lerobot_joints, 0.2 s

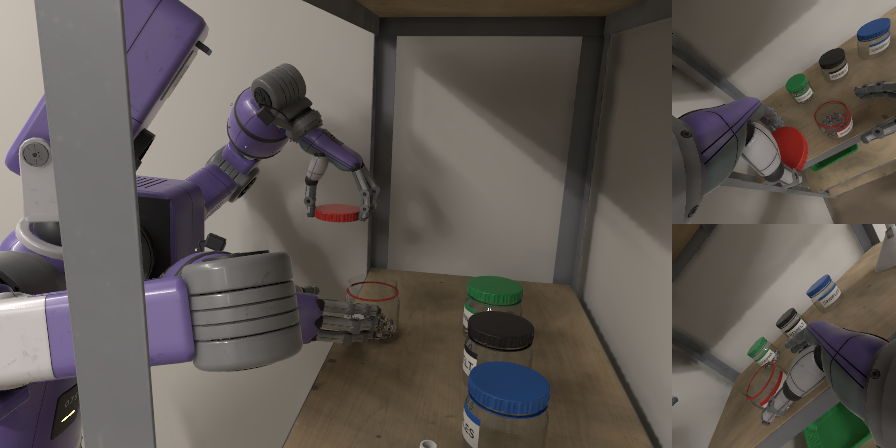R joints 125 -2 -105 134 -164 109 18, 380 167 69, 52 83 -20, 85 -53 0, 96, tips 15 -13 123, 21 106 124, 4 106 126, -12 107 121. L joints 20 96 52 126 100 -98 43, 340 322 166, 0 0 -100, -100 -4 0, 72, tips 15 -3 124, 21 -89 125, 4 -91 125, -12 -87 122. Torso joints 462. Camera 531 -575 386, -20 94 -26, 98 22 2
{"right_j1.pos": 124.7, "right_j2.pos": -1.9, "right_j3.pos": -104.9, "right_j4.pos": 134.4, "right_j5.pos": -163.6, "right_j6.pos": 109.3, "right_j7.pos": 17.7, "right_grip.pos": 100, "right_thumb_x.pos": 14.9, "right_thumb_y.pos": -12.6, "right_thumb_z.pos": 122.8, "right_index_x.pos": 21.1, "right_index_y.pos": 105.7, "right_index_z.pos": 124.0, "right_middle_x.pos": 3.9, "right_middle_y.pos": 106.1, "right_middle_z.pos": 125.7, "right_ring_x.pos": -12.3, "right_ring_y.pos": 107.2, "right_ring_z.pos": 121.2, "left_j1.pos": 19.8, "left_j2.pos": 95.9, "left_j3.pos": 52.3, "left_j4.pos": 126.5, "left_j5.pos": 100.2, "left_j6.pos": -98.3, "left_j7.pos": 43.1, "left_grip.pos": 75, "left_thumb_x.pos": 15.5, "left_thumb_y.pos": -3.2, "left_thumb_z.pos": 124.3, "left_index_x.pos": 21.2, "left_index_y.pos": -89.2, "left_index_z.pos": 125.2, "left_middle_x.pos": 4.3, "left_middle_y.pos": -91.0, "left_middle_z.pos": 125.2, "left_ring_x.pos": -12.3, "left_ring_y.pos": -86.6, "left_ring_z.pos": 122.2, "t1.pos": 462.3}

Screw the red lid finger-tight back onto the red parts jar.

{"right_j1.pos": 124.2, "right_j2.pos": -3.8, "right_j3.pos": -106.4, "right_j4.pos": 129.7, "right_j5.pos": -164.4, "right_j6.pos": 106.4, "right_j7.pos": 18.1, "right_grip.pos": 100, "right_thumb_x.pos": 14.9, "right_thumb_y.pos": -12.2, "right_thumb_z.pos": 123.3, "right_index_x.pos": 21.1, "right_index_y.pos": 105.3, "right_index_z.pos": 124.6, "right_middle_x.pos": 3.9, "right_middle_y.pos": 106.3, "right_middle_z.pos": 125.7, "right_ring_x.pos": -12.3, "right_ring_y.pos": 107.4, "right_ring_z.pos": 121.1, "left_j1.pos": 16.9, "left_j2.pos": 99.1, "left_j3.pos": 52.7, "left_j4.pos": 128.2, "left_j5.pos": 97.9, "left_j6.pos": -97.6, "left_j7.pos": 51.9, "left_grip.pos": 59, "left_thumb_x.pos": 15.2, "left_thumb_y.pos": -24.2, "left_thumb_z.pos": 123.3, "left_index_x.pos": 20.4, "left_index_y.pos": -78.1, "left_index_z.pos": 125.1, "left_middle_x.pos": 4.9, "left_middle_y.pos": -82.7, "left_middle_z.pos": 124.9, "left_ring_x.pos": -11.9, "left_ring_y.pos": -85.3, "left_ring_z.pos": 122.2, "t1.pos": 462.9}
